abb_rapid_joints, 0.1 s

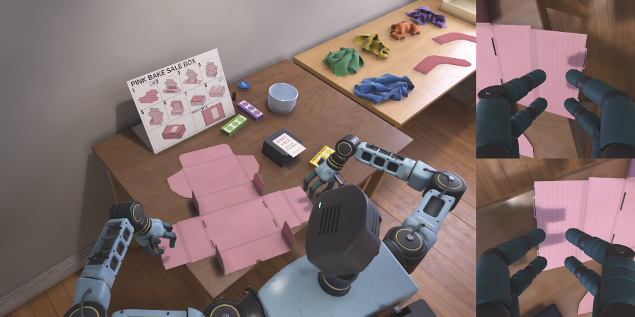R joints 87 74 -93 104 108 -74 -64, 451 -277 61, 0 39 -92, 0 92 39, 20, tips 18 -18 131, 19 18 131, -19 18 131, -19 -18 131. L joints 86 73 -92 105 108 -74 -62, 450 270 61, -1 -39 -92, 0 92 -39, 20, tips 19 18 131, 19 -18 131, -19 -18 131, -19 18 131. Torso joints 594. Base. Camera -149 364 1093, 60 -32 -73, -41 -91 7
T_ROB_R: MoveAbsJ [87.3,73.8,-93.3,104.0,108.1,-73.6,-63.5], vmax, fine, tool0;
T_ROB_R: g_MoveTo 20.5;
T_ROB_R: Set_thumb [18.4,-18.3,131.0];
T_ROB_R: Set_index [18.6,18.4,130.8];
T_ROB_R: Set_middle [-18.6,18.3,130.9];
T_ROB_R: Set_ring [-18.6,-18.1,131.1];
T_ROB_L: MoveAbsJ [86.0,73.0,-91.8,104.6,107.6,-73.7,-62.1], vmax, fine, tool0;
T_ROB_L: g_MoveTo 20.2;
T_ROB_L: Set_thumb [19.1,18.3,131.2];
T_ROB_L: Set_index [18.6,-18.0,131.3];
T_ROB_L: Set_middle [-18.6,-17.6,131.1];
T_ROB_L: Set_ring [-18.6,18.4,131.2];
Set_torso [594.0];
Set_base [0.0,0.0,0.0];

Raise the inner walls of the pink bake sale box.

T_ROB_R: MoveAbsJ [86.5,72.7,-95.4,101.6,107.3,-71.2,-65.5], vmax, fine, tool0;
T_ROB_R: g_MoveTo 20.6;
T_ROB_R: Set_thumb [18.4,-17.8,131.5];
T_ROB_R: Set_index [18.6,18.5,131.3];
T_ROB_R: Set_middle [-18.6,18.4,131.3];
T_ROB_R: Set_ring [-18.6,-18.1,131.0];
T_ROB_L: MoveAbsJ [85.1,72.0,-93.7,102.3,106.5,-71.4,-64.0], vmax, fine, tool0;
T_ROB_L: g_MoveTo 20.5;
T_ROB_L: Set_thumb [19.1,19.0,131.2];
T_ROB_L: Set_index [18.6,-18.5,131.6];
T_ROB_L: Set_middle [-18.6,-17.7,131.2];
T_ROB_L: Set_ring [-18.6,18.9,131.6];
Set_base [0.0,-0.1,0.0];
